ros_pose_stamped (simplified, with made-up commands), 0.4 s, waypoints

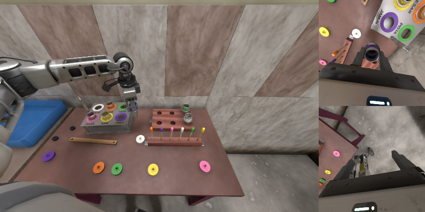R 270 -400 1053, 0 0 -100, -34 -94 0, 110. L 453 254 987, 1 -1 -100, 84 54 0, 40. Base. Camera 120 23 1341, 70 21 -68, 28 -96 0
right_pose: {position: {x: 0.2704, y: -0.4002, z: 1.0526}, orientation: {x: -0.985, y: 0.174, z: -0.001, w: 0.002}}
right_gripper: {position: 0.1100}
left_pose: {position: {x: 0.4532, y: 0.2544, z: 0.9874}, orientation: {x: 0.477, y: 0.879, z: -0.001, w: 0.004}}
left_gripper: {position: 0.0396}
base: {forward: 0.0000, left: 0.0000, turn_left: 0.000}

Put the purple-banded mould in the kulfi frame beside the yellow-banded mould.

right_pose: {position: {x: 0.2704, y: -0.4002, z: 1.0527}, orientation: {x: -0.985, y: 0.174, z: -0.001, w: 0.001}}
left_pose: {position: {x: 0.4480, y: 0.3495, z: 0.9832}, orientation: {x: 0.477, y: 0.879, z: 0.000, w: 0.003}}
left_gripper: {position: 0.0287}
